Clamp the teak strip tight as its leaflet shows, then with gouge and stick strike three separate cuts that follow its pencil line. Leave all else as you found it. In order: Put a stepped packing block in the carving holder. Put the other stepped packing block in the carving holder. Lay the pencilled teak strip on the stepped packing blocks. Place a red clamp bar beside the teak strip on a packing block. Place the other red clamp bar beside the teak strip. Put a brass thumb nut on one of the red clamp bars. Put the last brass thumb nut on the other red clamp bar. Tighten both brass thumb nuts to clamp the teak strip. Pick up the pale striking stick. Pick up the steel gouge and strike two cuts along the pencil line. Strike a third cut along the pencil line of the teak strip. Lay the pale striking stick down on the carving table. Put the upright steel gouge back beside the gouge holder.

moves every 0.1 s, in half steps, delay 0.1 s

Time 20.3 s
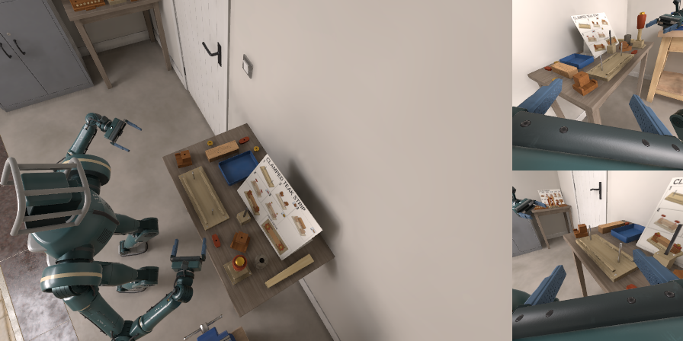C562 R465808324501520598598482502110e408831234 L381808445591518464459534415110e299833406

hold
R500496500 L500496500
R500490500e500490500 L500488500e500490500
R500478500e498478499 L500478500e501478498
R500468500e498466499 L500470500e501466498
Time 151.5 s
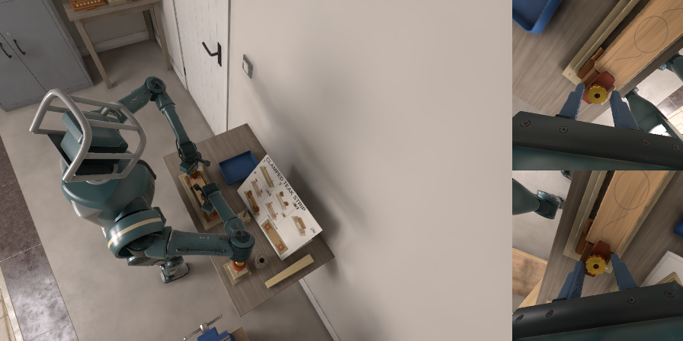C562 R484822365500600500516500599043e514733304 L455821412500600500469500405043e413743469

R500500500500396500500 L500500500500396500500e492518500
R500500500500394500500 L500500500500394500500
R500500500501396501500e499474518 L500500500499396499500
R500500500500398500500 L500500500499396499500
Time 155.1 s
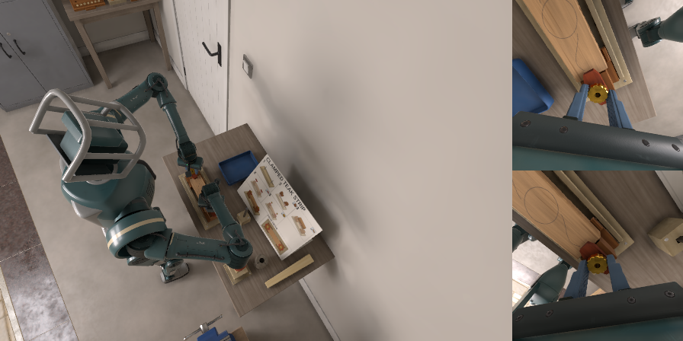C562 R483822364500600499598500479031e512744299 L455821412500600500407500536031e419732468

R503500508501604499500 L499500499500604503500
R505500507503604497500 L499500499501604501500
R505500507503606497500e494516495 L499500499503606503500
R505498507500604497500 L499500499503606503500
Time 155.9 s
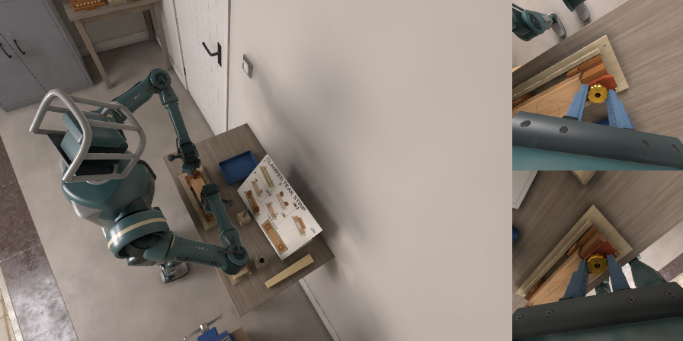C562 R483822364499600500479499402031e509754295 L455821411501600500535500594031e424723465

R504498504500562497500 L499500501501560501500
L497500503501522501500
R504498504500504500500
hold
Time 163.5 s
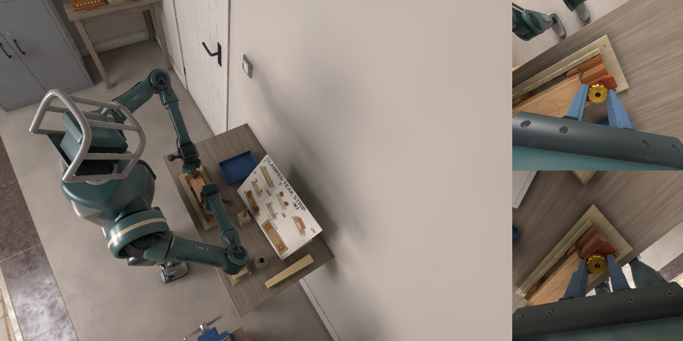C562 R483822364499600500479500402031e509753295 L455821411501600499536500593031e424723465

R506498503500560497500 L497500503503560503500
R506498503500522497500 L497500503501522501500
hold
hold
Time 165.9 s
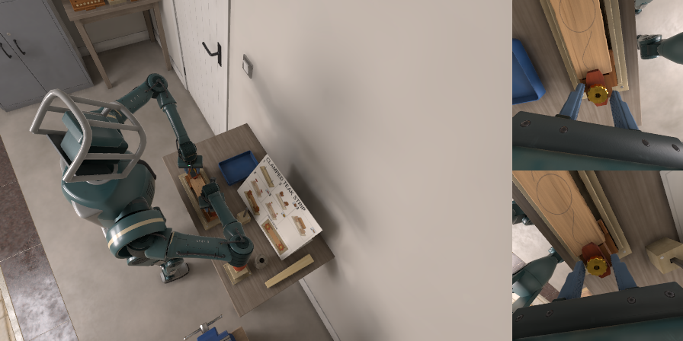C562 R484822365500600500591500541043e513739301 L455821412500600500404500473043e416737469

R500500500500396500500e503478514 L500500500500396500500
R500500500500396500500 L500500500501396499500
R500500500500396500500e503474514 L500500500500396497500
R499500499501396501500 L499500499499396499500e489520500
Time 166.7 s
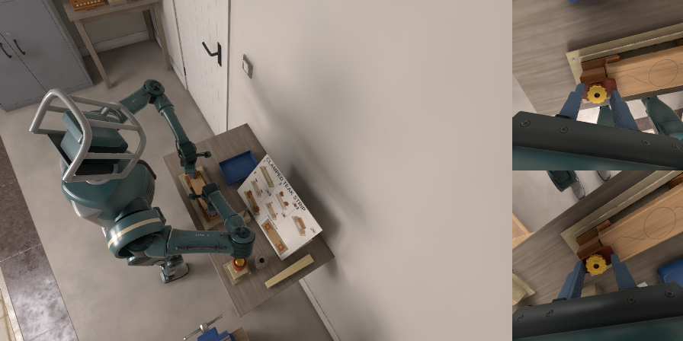C562 R484822365500600500459500591043e514730307 L455821411500600500527500404043e411747469

R500500500500396500500e501474517 L500500500500394497500
R500500500500398500500 L500500500500398500500
R500500500500396500500 L501500499499398499500
R501500499500398500500 L500500500499396499500e489520498
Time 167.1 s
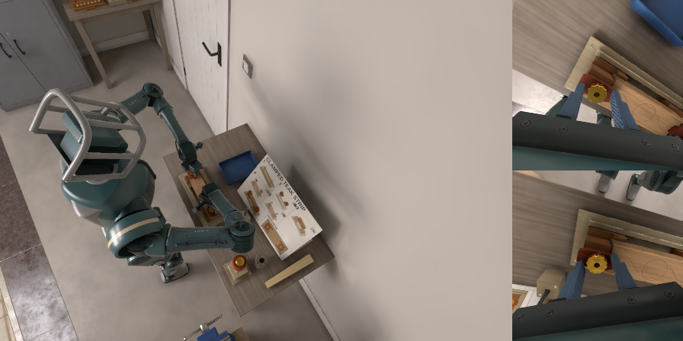C562 R484822365500600500406500535043e514725310 L455821412500600500587500451043e408752469

R500498500500404500500 L500500500500402500500
R500500500500440500500 L500500500500440500500
R500500500500478500500
hold
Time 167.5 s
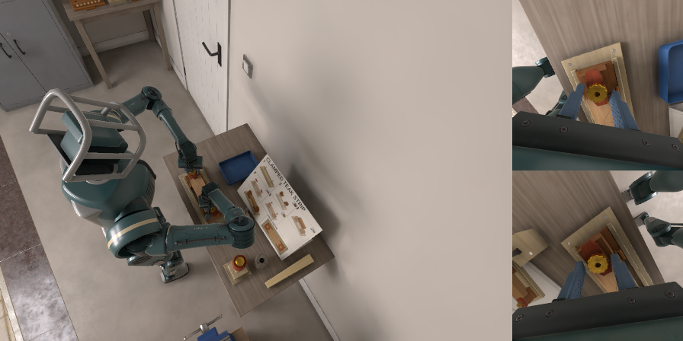C562 R484822365500600500402500480043e514723312 L455821412500600500600500505043e407755468

R500500500500500500460 L500500500500500500460
R500500500500500500460 L500500500500500500460
R500500500500500500462 L500500500500500500462
hold
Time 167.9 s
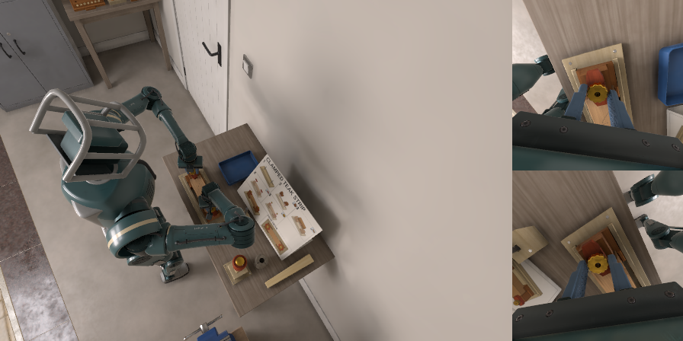C562 R483822365500600500402500480032e514723312 L454821411500600500600500505031e407755468

R503500500500508500500 L501500501500508500500
R503500500500544500500 L501500501500544500500
R503500500500584500500e501512490 L501500501500582500500
R501500501500600500500 L501500501501600501500
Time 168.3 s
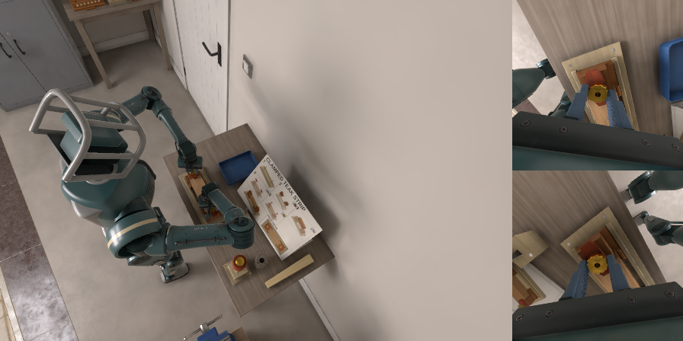C562 R483822365500600500400500502031e514724310 L454821411500600500599500483031e408753469

R500500500500604500500 L501500501503606500500
R500500500500604500500 L503500500501604501500e519470503
R500500500500604500500 L503500500501604501500
R499500501499602501500e500516492 L503500500501606501500
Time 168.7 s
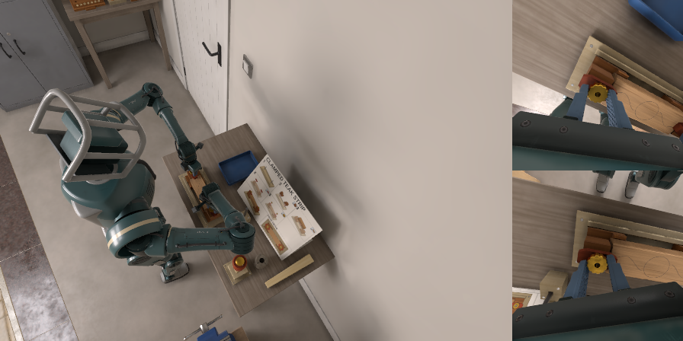C562 R484822365500600500431500572031e514729306 L454821412500600500558500419031e411747469

R499500501499602501500 L503500500501606499500
R499500501500604500500 L504500498501606499500
R499500504499604499500 L504500498501604501500
R499500504500602500500 L504500498501604501500
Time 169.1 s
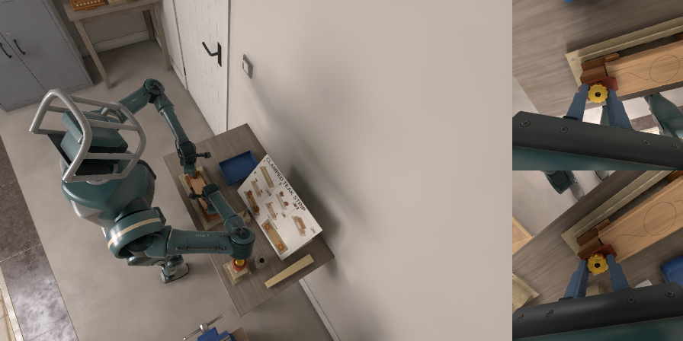C562 R484822364500600500502500600031e514733304 L454821412500600500484500401031e413743469

R499500504500602500500 L504500498500606500500e515474498
R499500504501604501500 L503500497499606499500
R499500507501606501500e497520492 L503500497500606500500
R499500507500604500500 L503500497500606500500
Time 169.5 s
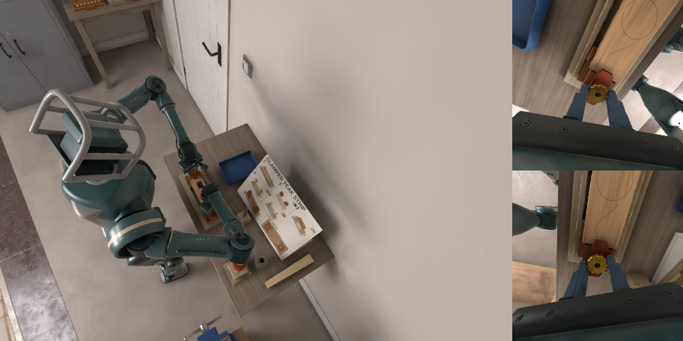C562 R484822364500600500572500569031e513738301 L454821412500600500419500442031e416738469

R499500507501602499500 L503500497500606500500
R502500507503602500500 L501500496499606501500
R502500507503604500500e495518493 L500500497499606501500e515472492
R503500508501606499500 L500500497500606503500
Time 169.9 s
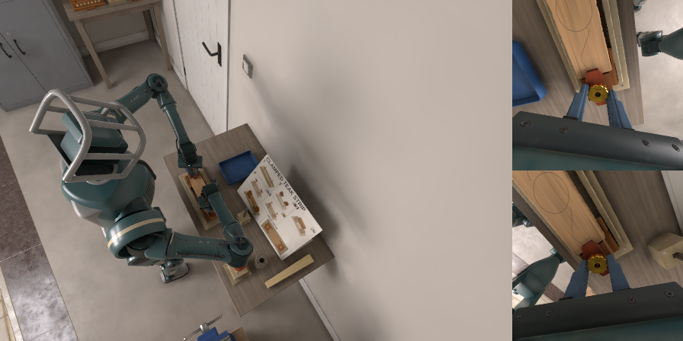C562 R483822364500600499600500499031e512743299 L455821412500600500401500516031e418733468

R503500508501606499500 L500500497500606503500
R503500508503604497500 L499500499500606503500
R505500507501602496500 L499500499500604503500
R505500507500604497500e495518493 L499500499502604504500
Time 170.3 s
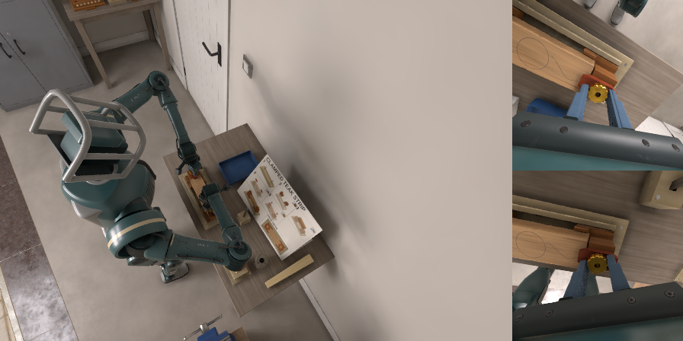C562 R483822364499600499570500429031e511748297 L455821412501600500442501581031e421728467

R505500507500606497500e494518495 L497500500503606503500
R503500506501608499500e493520493 L499500501501608501500
R499500504501606499500 L499500501501608501500
R499500504500608500500 L500500500501608501500
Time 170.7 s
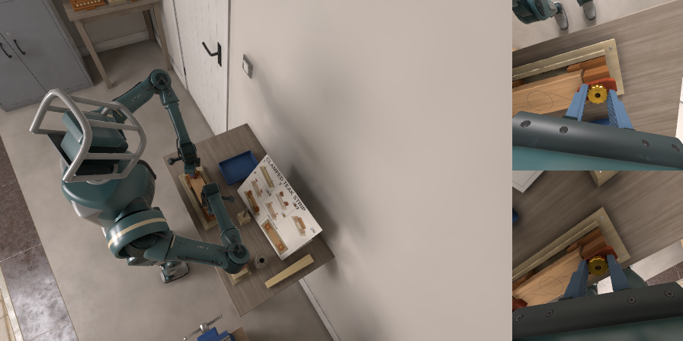C562 R484822364500600499499499400031e509752295 L455822411500600500515500599032e424724465

R499500504500600500500 L500500500501600501500
R500500506500564500500 L500500500500562500500
L500500500500524500500
hold
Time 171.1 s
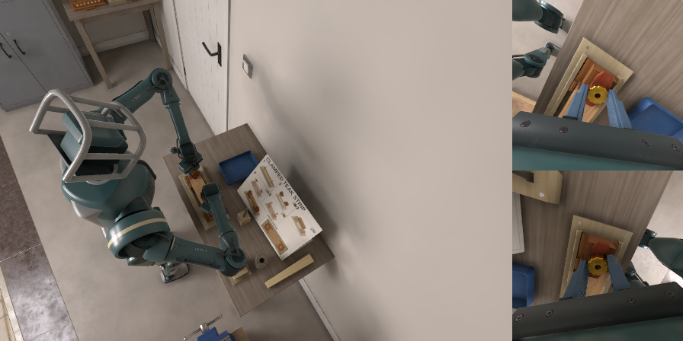C562 R484822364500600499446499416031e508756294 L455822411500600500566500575031e425721464

R502500507503502500500
hold
R500500506503500500519 L500500500500502500519
hold
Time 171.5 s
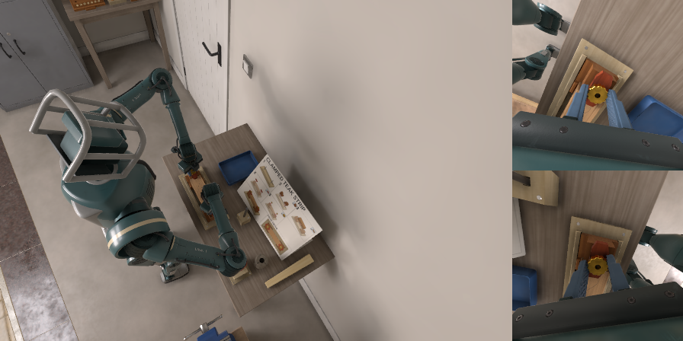C562 R484822364500600499445499416031e508756294 L455822411500600500566500575031e425721464

R500500503
hold
hold
hold
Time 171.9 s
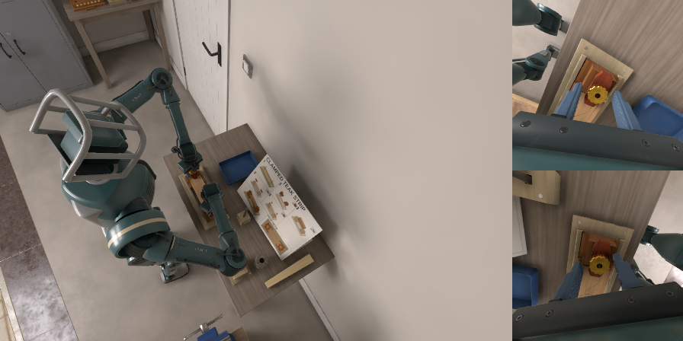C562 R484822365500600500445500416050e508756294 L455822411500600500567500574050e425721464

R500498500
R500490500 L500492500
R503480497499500499500 L499482501500498500500
R511466491498496496500 L499474504501494501500
R522454482497492494503 L497470506500490503503
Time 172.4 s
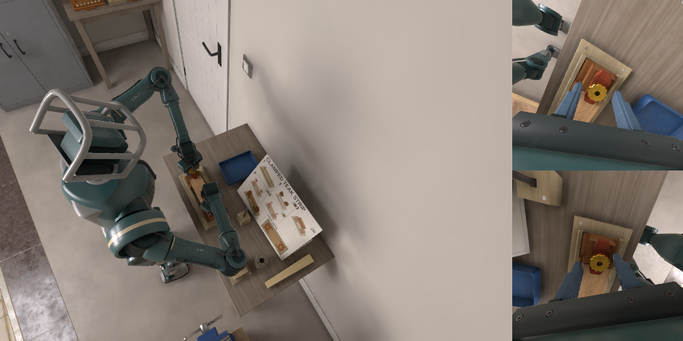C562 R485818364501600499446500416050e509754294 L454818412500600501565500576050e424719464

R540442469495486493500e512452473 L496470510500482503500
R553436457494482489503 L495472514502474504504
R564434448492478485500 L494478516502470504500e487482505
R575438442491474483503 L492484517503466506500
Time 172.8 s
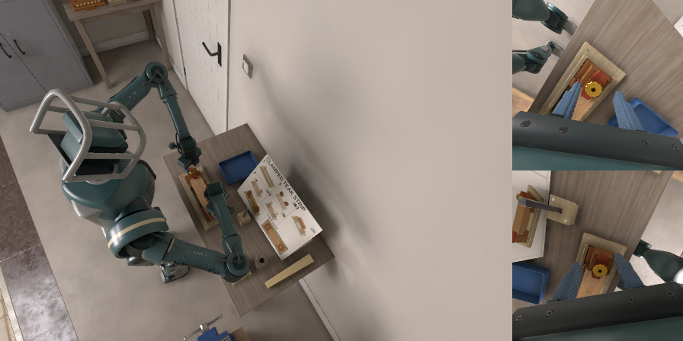C562 R496804355510599496457501410054e510743285 L453812415497600501551501586054e421715466

R578446439492474485500 L491488519503464506500
R581452439494474483500 L492488520503464506503
R587460436495474482500 L492488520503464506500e477510517
R588470434495474482504 L494488519502464504500e471518520
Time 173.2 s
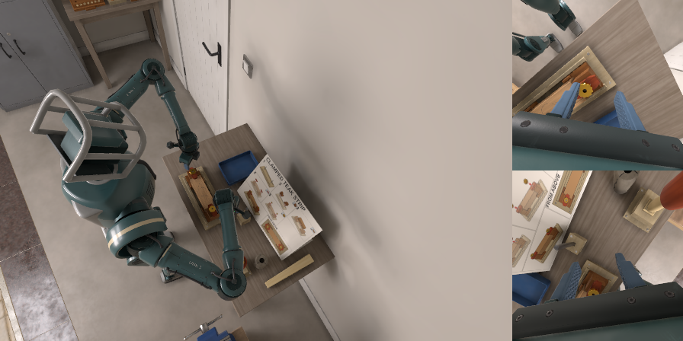C562 R514794342523597495476500403057e506734269 L452809419492600502526500597057e417715468

R589480433496474480500 L492488520500464506500e477508514
R591490434498474482500 L491488519502464507503
R591502434499474480500 L492488517502464507500
R591514434499474480504 L494488519500462506500
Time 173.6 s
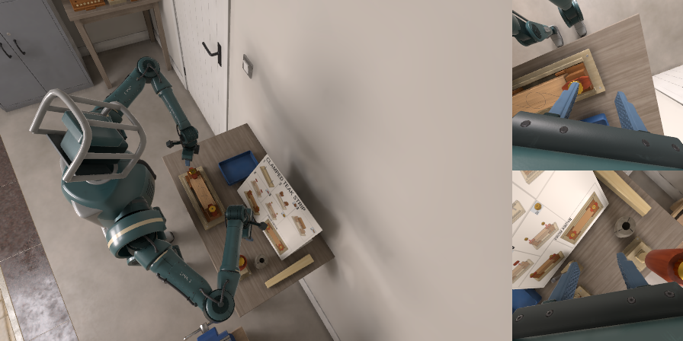C562 R534791327537593499496500400061e497731254 L450807423487599500498500600060e412715471

R584528439501474482500 L494486519499464504500
R580542443502474480500 L491488519500464506504
R577556446502474480500 L491488519500464506500
R573566450503474481500 L492488517497464506500
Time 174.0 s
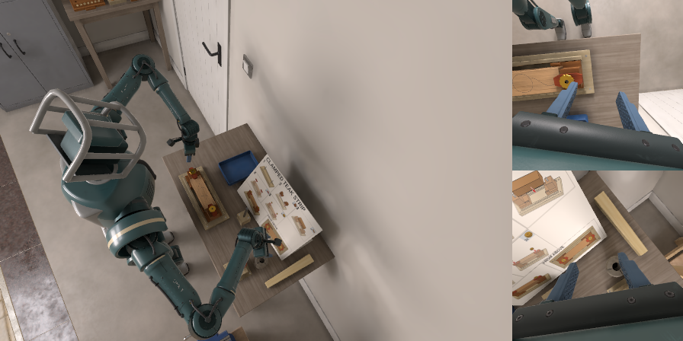C562 R552800314549587508516500401065e489731246 L448804427484599495471500596064e407715473

R566574455506474481500 L495488517497464506500
R561582458506474481500 L494488519497464506503
R559584462506474481500 L492488517497464506500e473492508
R555586464509474481500e519522520 L494488516497464506500e473492508
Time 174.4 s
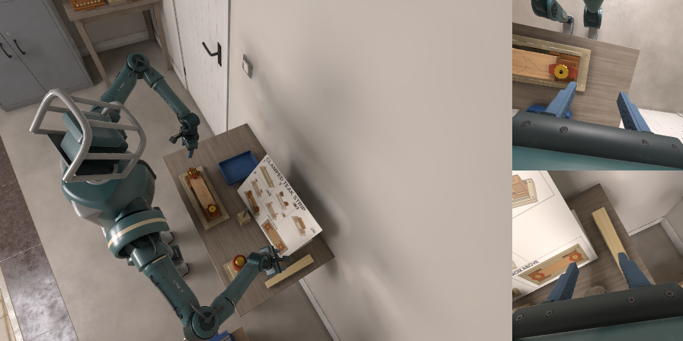C562 R566817304558579521535500406065e489734246 L447801431482598488446500584067e401714475

R547578470509478484500 L494488516496464504500e471498508
R540564477507480487500 L494488516496464504503e472498507
R526550483504486490500 L494488516496464504500
R516532488503492494500 L495486517497464503500
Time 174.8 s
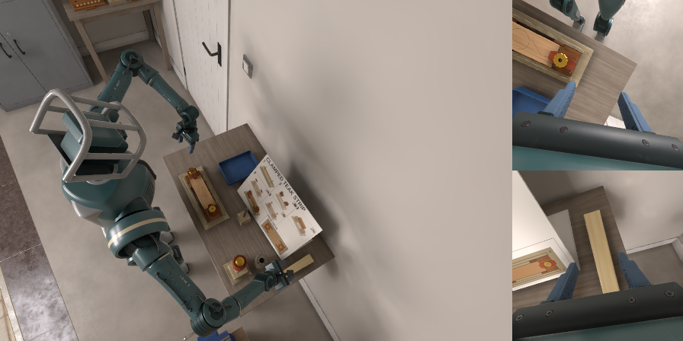C562 R574831298561571534549500413065e493740251 L445798434483597480425500566070e395714477

R508516494501496499500 L495486517496464502500
L494488516494464503504
L495488517494464503500
R500500500 L496486516494464503500
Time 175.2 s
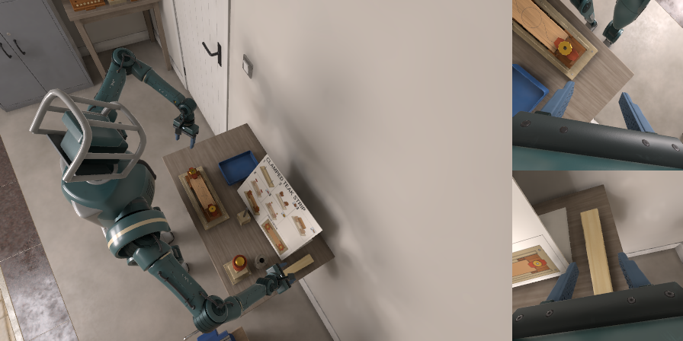C562 R575833297561571536550500414065e493742253 L444795438487595473410500543074e387714478

L496486516494464503500e459514506
L496488516494464500503
L497490519494464500500
L497488519494464500500
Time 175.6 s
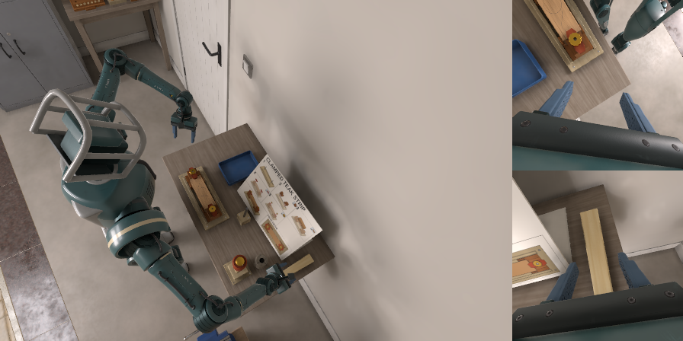C562 R576833297561571535550500414065e493742253 L443792442495594466401501517077e378717479

L498486517494464500500
L498486517494464500500
L498488517494464500500
L498488517494464500503
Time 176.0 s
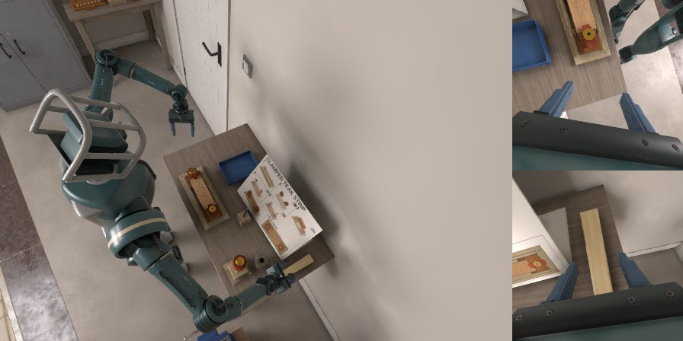C562 R576833297561571535550500414065e493742253 L443790446504592462401500489077e369718479

L497486519493464499500
L497486519494464497500
L498488520494464497500
L499488518494464497500
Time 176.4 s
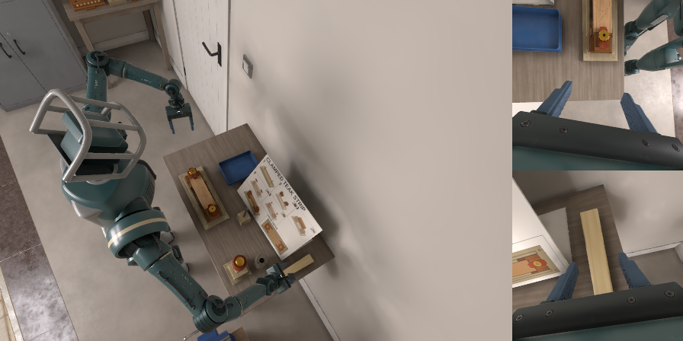C562 R575833297561571535550500414065e493742253 L442787450516590460407500462080e360721477

L499488518494464497500
L498486520496464496500
L498486520496464496500
L498486520496464496500
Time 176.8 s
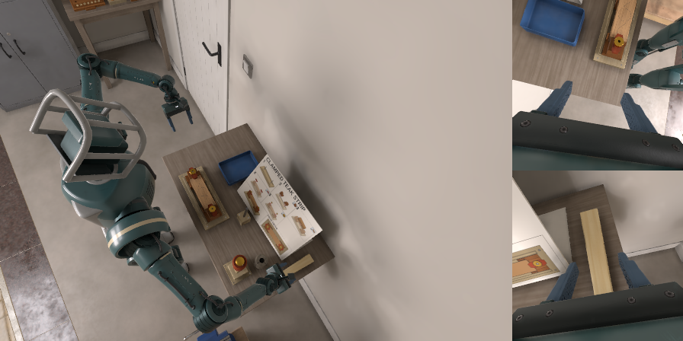C562 R575833297561571535550500414065e494742253 L442784454529588463421500438080e352723475

L499488521496464496500
L498488523496464496500
L498486523497464494500
L498486523497464494500
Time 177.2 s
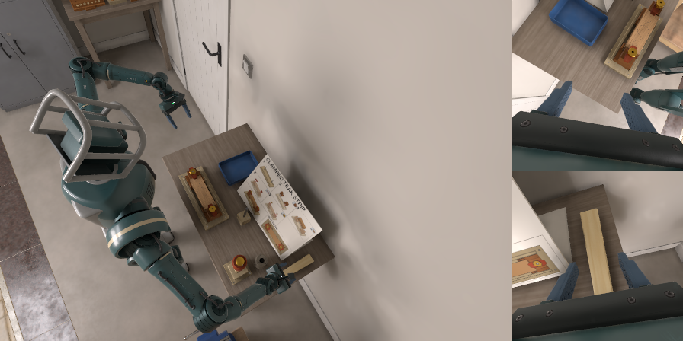C562 R576833297561571535550500414065e493742253 L441781459541586470441500419080e344726472

L498486523497464494500
L498486523498464496500
L498486523500464494500
L498488523500464494500
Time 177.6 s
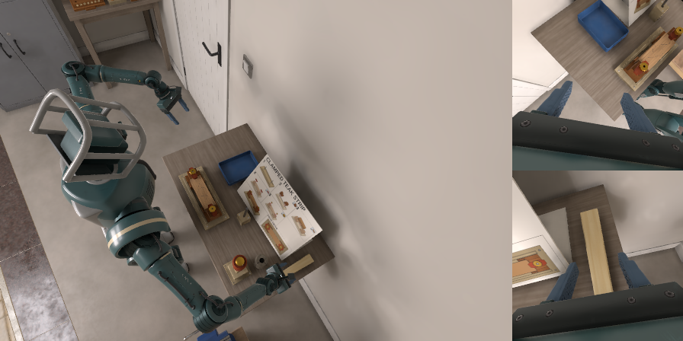C562 R576833297561571535550500414065e493742253 L441778464552584482466501406080e338728468

L497488524498464493500e478516483
L497486524498466493500e477520484
L497486524498464493500
L495488523500464494500
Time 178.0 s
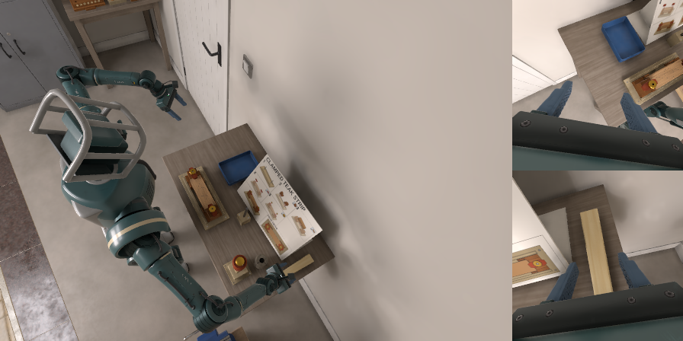C562 R575833297561571535550500414065e493742253 L440775470559581496492500400080e333732465

L494488521500468494500
L497490519500474494500
L498494514500482497500
L499496507500488500500
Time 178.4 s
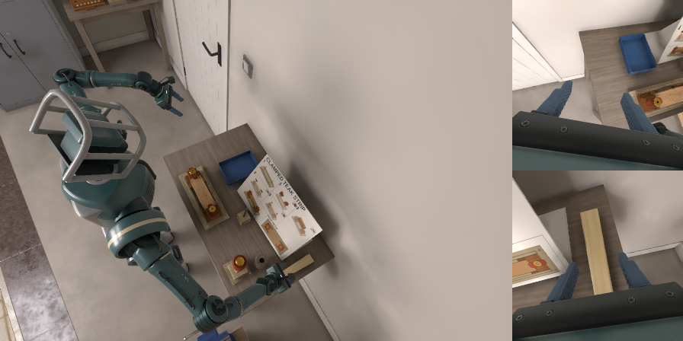C562 R575833297561571535550500414065e493742253 L439773474561579508512500401080e331733463

L499498504500494500500
hold
hold
hold
R507508504
